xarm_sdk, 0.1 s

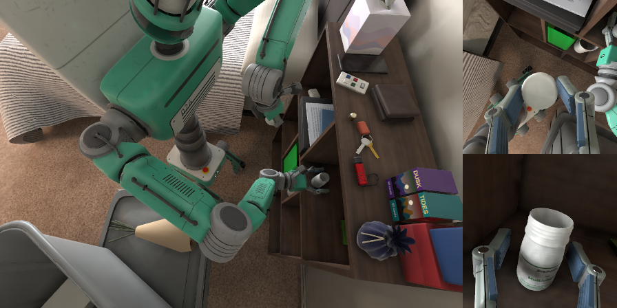R 627 17 823, 85 51 -10, 51 -86 0, 70. L 357 47 1020, 19 33 -93, 87 -50 0, 43. Base. Camera 400 -351 1582, -16 36 -92, 88 47 3
right.set_servo_cartesian([626.9, 16.9, 823.2, -179.1, -84.1, 29.8])
right.set_gripper_position(515)
left.set_servo_cartesian([356.7, 47.2, 1019.6, 179.8, -22.1, 60.1])
left.set_gripper_position(315)
base.move(0.0, 0.0, 0.0)

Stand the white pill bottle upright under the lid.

right.set_servo_cartesian([630.2, 18.6, 822.7, -179.3, -84.0, 30.0])
right.set_gripper_position(221)
left.set_servo_cartesian([356.8, 47.3, 1019.6, 179.9, -22.1, 60.1])
left.set_gripper_position(244)
